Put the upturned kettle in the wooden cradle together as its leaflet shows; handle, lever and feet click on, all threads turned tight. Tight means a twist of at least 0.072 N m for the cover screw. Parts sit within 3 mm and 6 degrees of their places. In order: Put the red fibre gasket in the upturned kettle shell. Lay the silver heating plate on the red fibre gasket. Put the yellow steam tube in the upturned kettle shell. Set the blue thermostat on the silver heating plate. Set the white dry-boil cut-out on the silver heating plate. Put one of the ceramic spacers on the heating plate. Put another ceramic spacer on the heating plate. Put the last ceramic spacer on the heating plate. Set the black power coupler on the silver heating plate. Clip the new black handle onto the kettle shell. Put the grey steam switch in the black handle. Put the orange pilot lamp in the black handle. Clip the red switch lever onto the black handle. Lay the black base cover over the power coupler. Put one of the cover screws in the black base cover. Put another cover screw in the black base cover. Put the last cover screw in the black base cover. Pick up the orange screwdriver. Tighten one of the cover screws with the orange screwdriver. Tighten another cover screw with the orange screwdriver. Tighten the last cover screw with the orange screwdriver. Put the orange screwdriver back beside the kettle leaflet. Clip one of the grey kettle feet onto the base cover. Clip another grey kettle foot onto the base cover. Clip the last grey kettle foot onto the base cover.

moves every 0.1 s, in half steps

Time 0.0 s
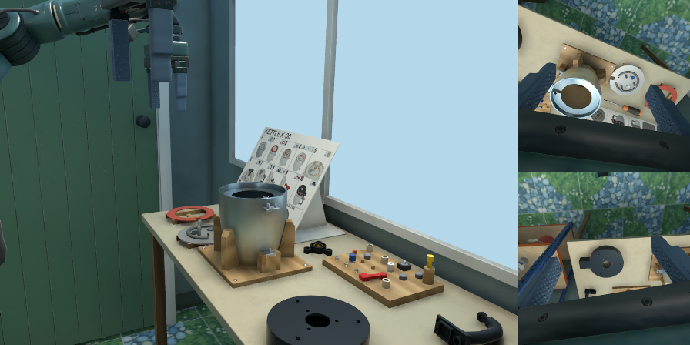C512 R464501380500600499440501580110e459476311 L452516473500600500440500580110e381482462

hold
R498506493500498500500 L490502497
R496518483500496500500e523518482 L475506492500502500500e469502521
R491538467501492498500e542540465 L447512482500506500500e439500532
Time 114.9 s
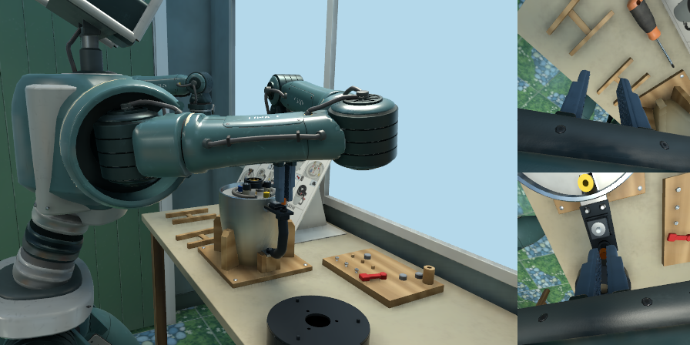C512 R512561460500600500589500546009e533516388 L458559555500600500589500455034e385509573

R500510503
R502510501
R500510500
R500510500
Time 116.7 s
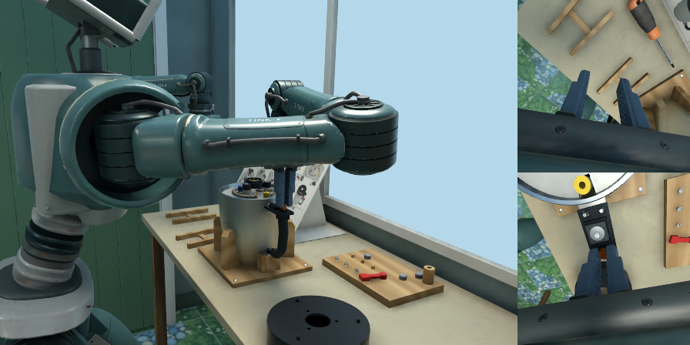C512 R513563460500600500589500546009e533517388 L458558555500600500589500455034e385509573

R496504502
R497504500
R497504497
R500504497
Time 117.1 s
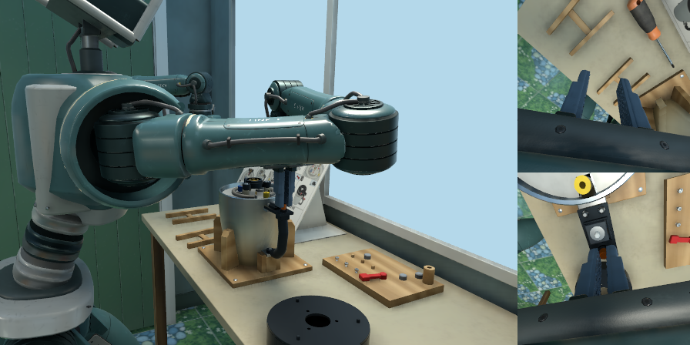C512 R512563460500600500589500546009e533518388 L458559555500600500589500455034e385510573

hold
R503500500
hold
R503500503
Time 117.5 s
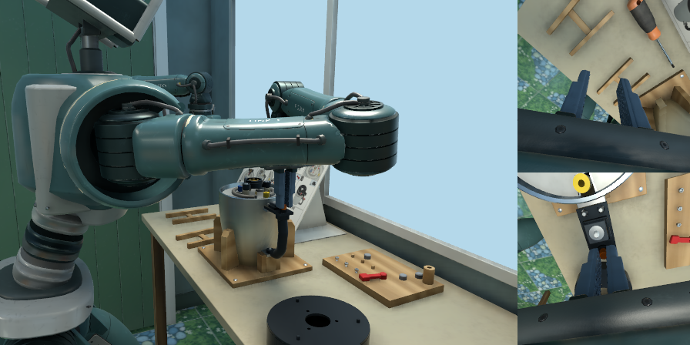C512 R513564460500600500589500546009e533518388 L458559555500600500589500455034e385510573

R502500504
R499500502
hold
R498504499
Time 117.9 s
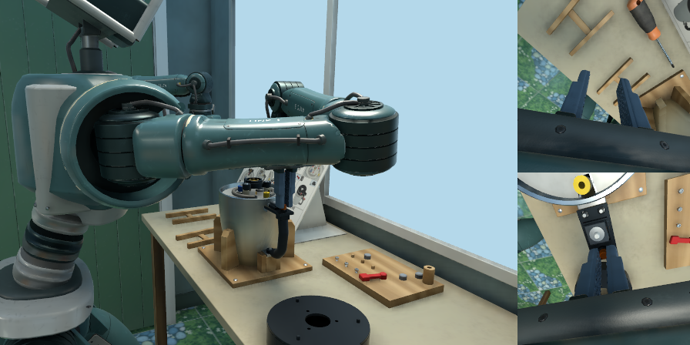C512 R513564460500600500589500546009e533518388 L458559555500600500589500455034e385510573

R498506499
R500506500
hold
hold
R500504500500500500507
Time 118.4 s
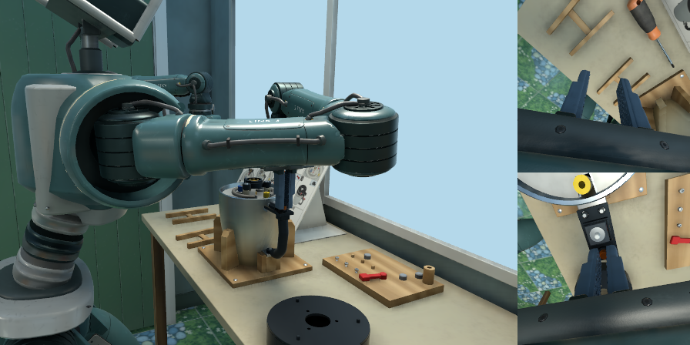C512 R513564460500600500589500546009e533518388 L458558555500600500589500455034e385509573

hold
hold
hold
R500496500
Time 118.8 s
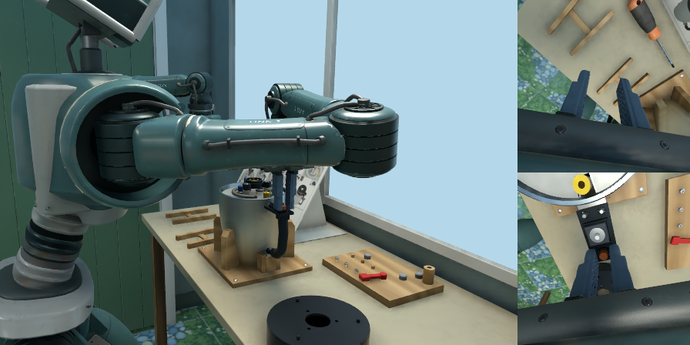C512 R513565460500600500589500546016e533518388 L458559555500600500589500455034e385510573

R500480500
R502468501500504500500
R510470501500522500500
R527484502500542500500
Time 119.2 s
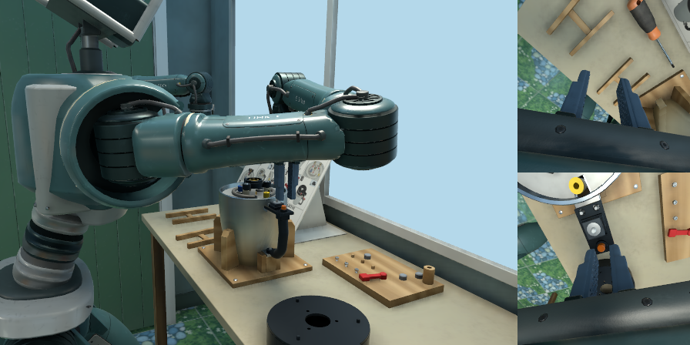C512 R514559460500600501594500535016e533516388 L458559555500600500589500455034e385510573

R556508505500562500500
R581530506500576500500
R598548504500584500500
R605560502500586500500
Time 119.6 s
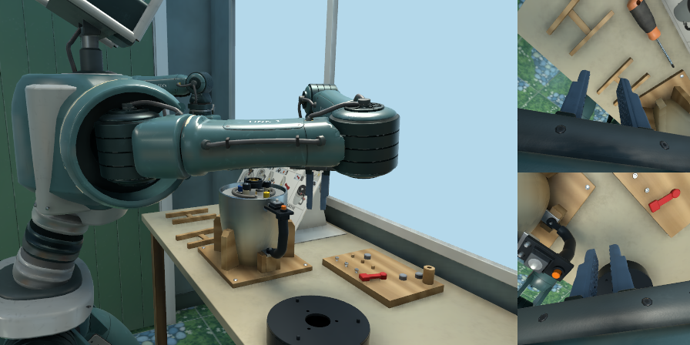C512 R532567461500600500598500479016e533518386 L458558555500600500589500455034e385510573

R605570502500584500500
R604574501500582500500
R601576501500584497500
R598578501500584497500e502526528
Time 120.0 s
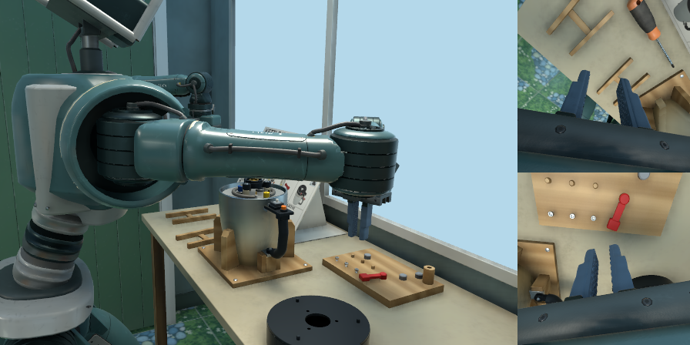C512 R554583461500600499566500425016e533525388 L458559555500600500589500455034e385510573

R585576501501580498500
R567568501501570498500
R538550501500550497500
R516530503500532497500
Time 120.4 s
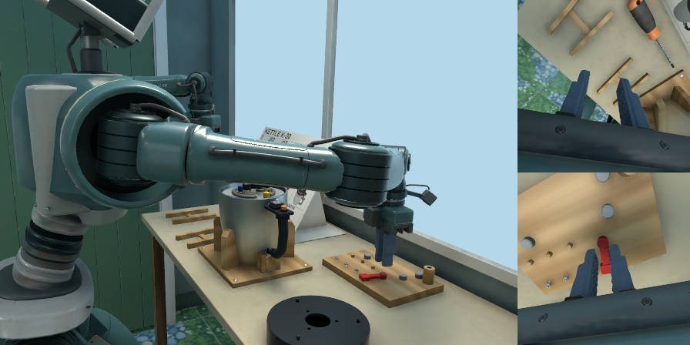C512 R566596461500600499526499404016e533531394 L458559555500600500589500455034e385510573

R503512503500514500500
hold
hold
R500508500501502498506
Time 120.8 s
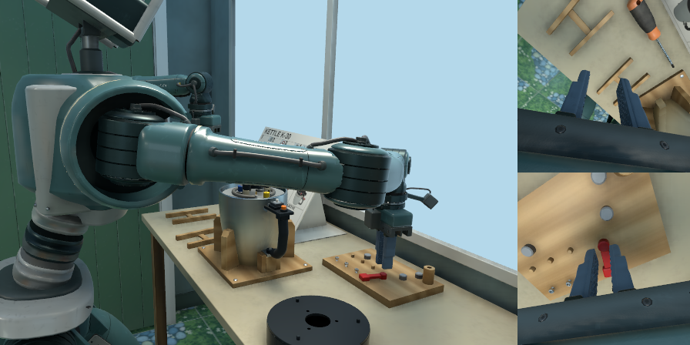C512 R566597461500600499523499403016e533532395 L458559555500600500589500455034e385510573

R500518500
R500524500
R502524501500502500500
R500522500
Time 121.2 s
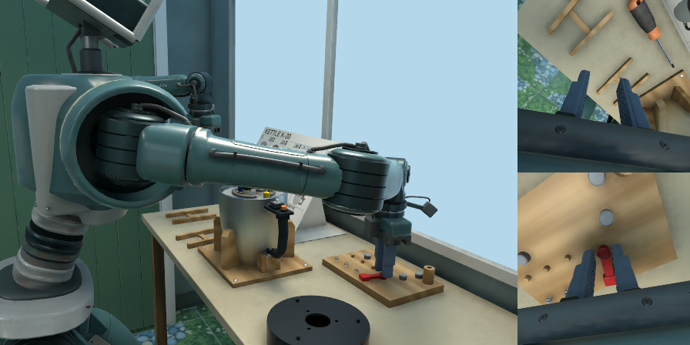C512 R566602461500600500521500402022e533534395 L458559555500600500589500455034e385510573

R500516500
hold
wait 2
R500500500500500500478
hold
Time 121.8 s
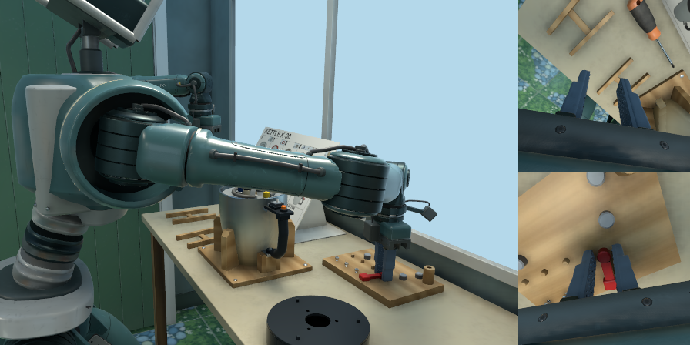C512 R566603461500600500521500402022e533535395 L458559555500600500589500455034e385510573

hold
hold
hold
hold
R500492500
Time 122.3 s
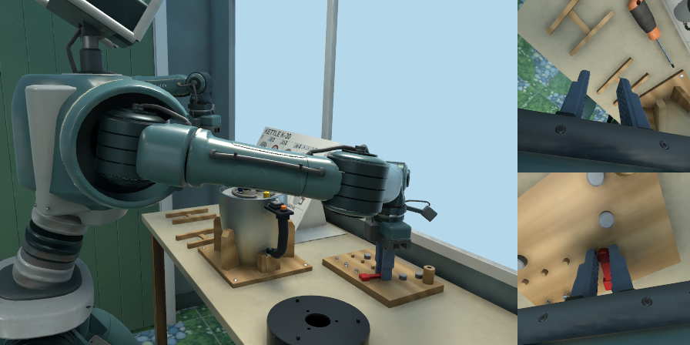C512 R566603461500600500521500402015e533535395 L458559555500600500589500455034e385510573

R500478500
R494464500500488500500
R486456501500468500500
R469446503500448500500
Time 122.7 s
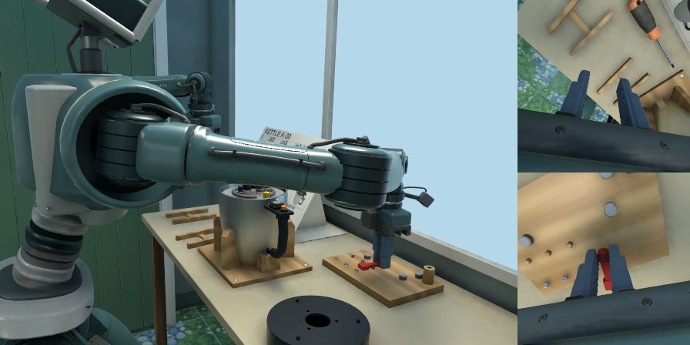C512 R564595461501600500536500407015e533532394 L458559555500600500589500455034e385510573

R445434506500434500500
R425426505500428500500
R414424506500430500500
R410426508499434502500
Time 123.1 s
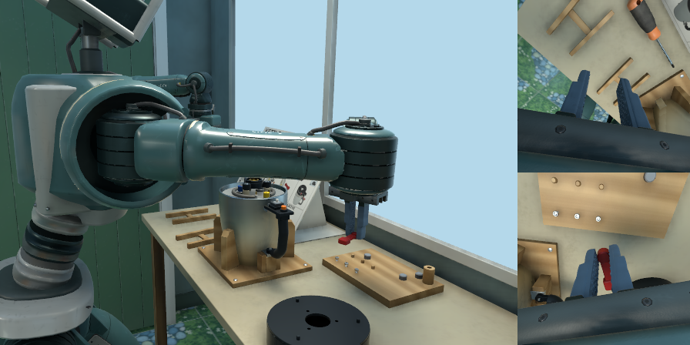C512 R548579463501600501578499437015e533525389 L458559555500600500589500455034e385510573

R407430508499436502500
R404432508499434502500
R403434507499434502500
R401440509499430502500e500468516
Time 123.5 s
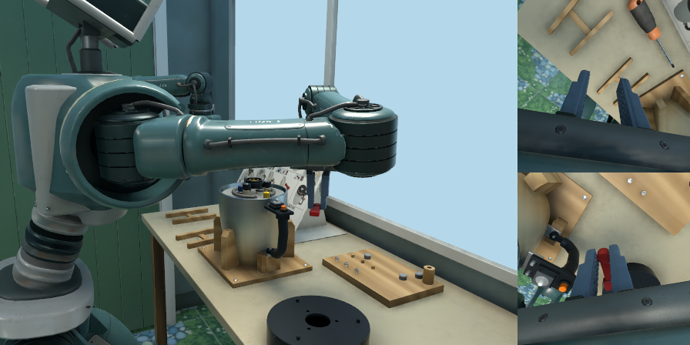C512 R528564465501600500598499482015e533519389 L458559555500600500589500455034e385510573

R401448509499426502500e499466523
R413462508499426502500e499476526
R432480506500432500500e499490526
R458496504500446500500
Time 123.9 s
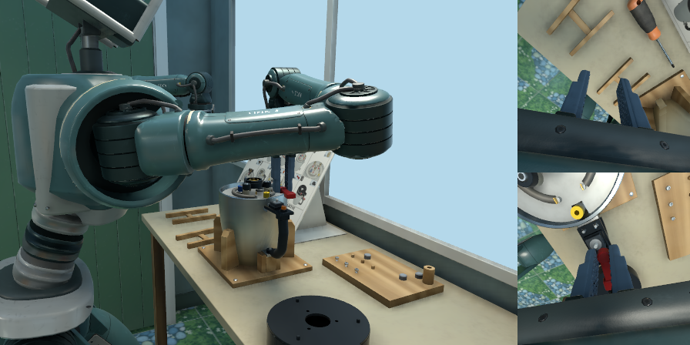C512 R511557466501600501594499534015e533513394 L458558555500600500589500455034e385510573

R480506502499462502500
R494508500499478502500
hold
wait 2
R502502501
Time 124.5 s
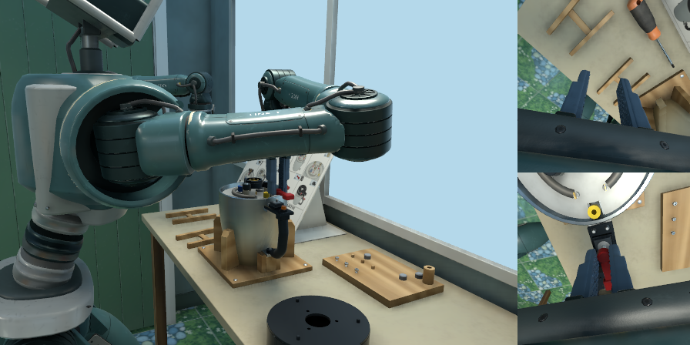C512 R509558466500600500589500546015e533514395 L458559555500600500589500455034e385509573

R502506501
R500508503
R499510502
R500510500502502501500
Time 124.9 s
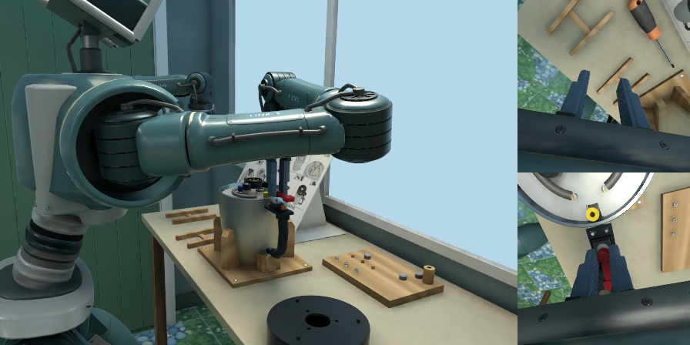C512 R510560466500600500589500546015e533515396 L458559555500600500589500455034e385509573

R500510500
R500510500500500500500
R500512500
R500510500
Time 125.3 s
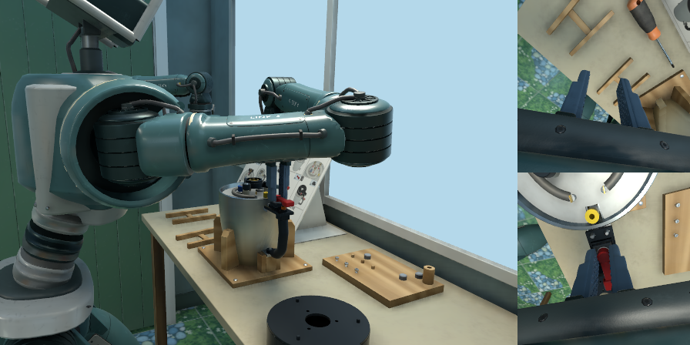C512 R510562466500600500589500546015e533517395 L458559555500600500589500455034e385509573

R500510500
R500512500
R500516500
R500520500
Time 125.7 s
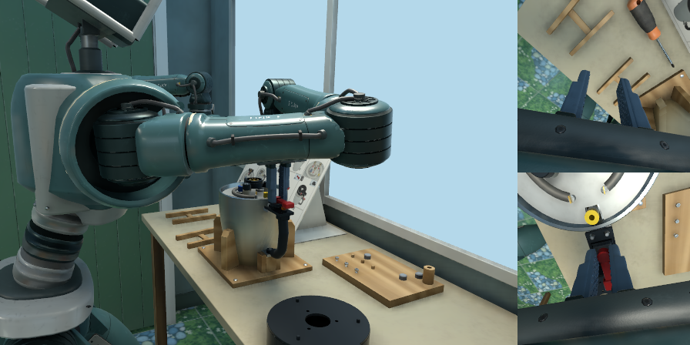C512 R510563466500600500589499546015e533517395 L458558555500600500589500455034e385509573

R500524500
R502526501
R502500501
hold
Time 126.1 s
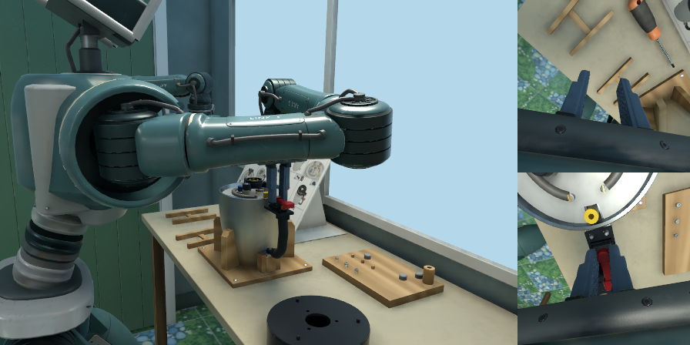C512 R510563466500600500589500546015e533517395 L458559555500600500589500455034e385510573

hold
R500502500
hold
hold
R500500500
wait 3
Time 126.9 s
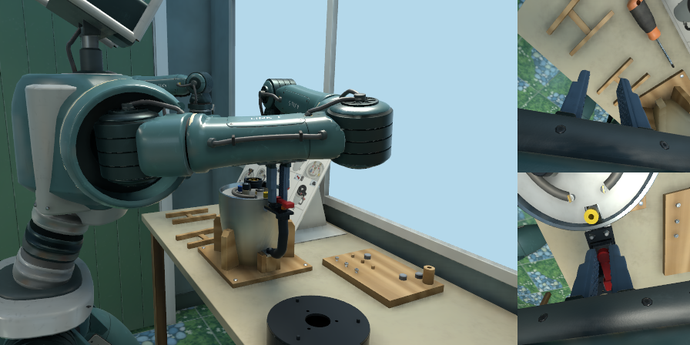C512 R510563466500600500589500546015e533517395 L458558555500600500589500455034e385509573

R500500500500500500539
hold
hold
hold
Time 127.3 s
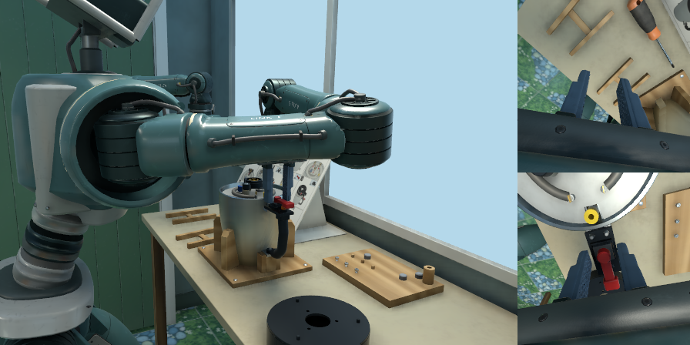C512 R510563466500600500589500546037e533517395 L458558555500600500589500455034e385509573

hold
hold
hold
R500490500
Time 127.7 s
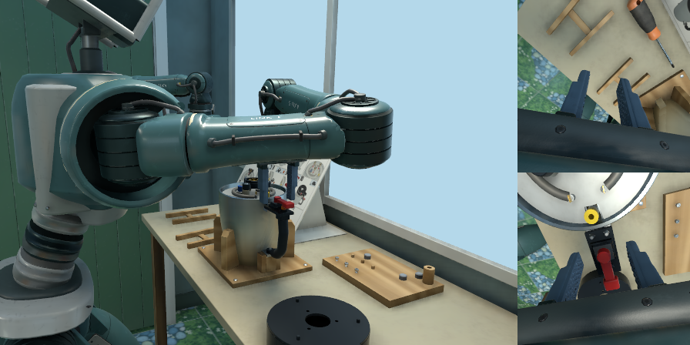C512 R510563466500600500589500546054e533517395 L458559555500600500589500455034e385509573

R500478500
R502470491
R507470480
R516484453
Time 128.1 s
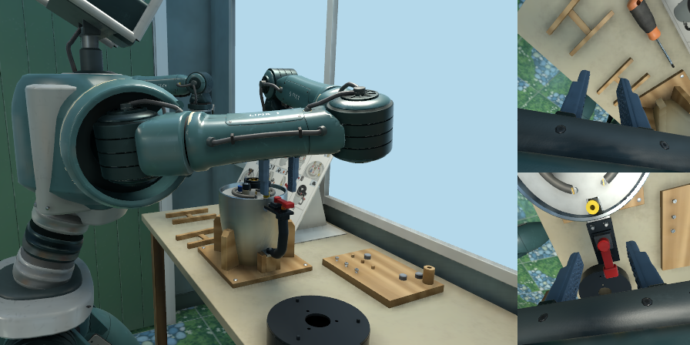C512 R510557464500600500589500546054e533514393 L458559555500600500589500455034e385509573

R523502426500502500500
R530518405
R535526396
R535532393
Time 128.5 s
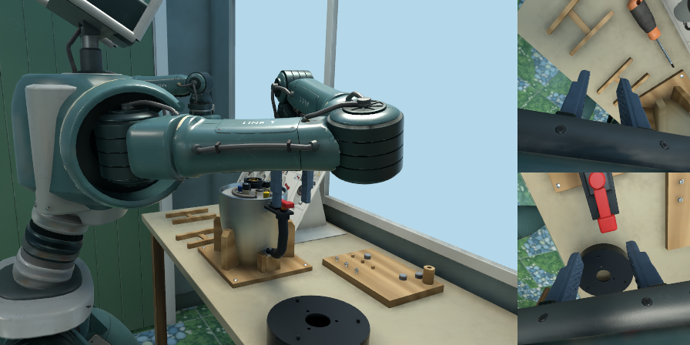C512 R517560445500600501589500545054e529518372 L458559555500600500589500455034e385510573

R535534393
R535536396499502502500
R535538396
R535540396
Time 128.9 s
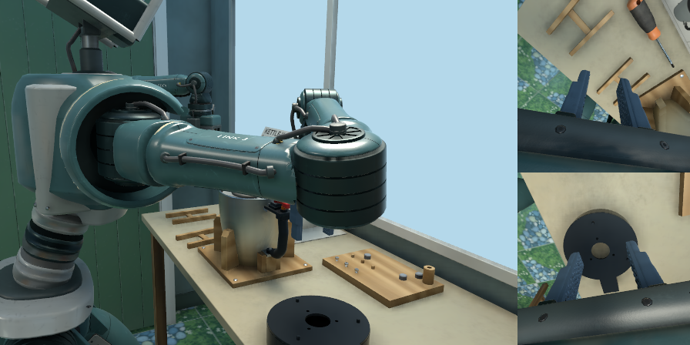C512 R524567423499600500590500544054e517523348 L458559555500600500589500455034e385510573

R535542396
R534546398
R534548401498502499500
R533550408
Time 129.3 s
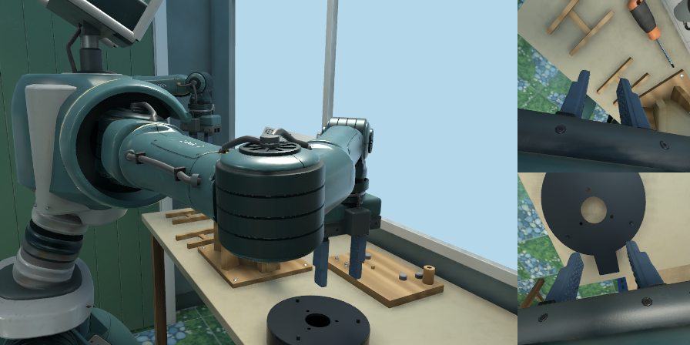C512 R532577400499600500590501544054e500523332 L458559555500600500589500455034e385510573

R528550417
R520542439
R512530463500502500500
R507516485
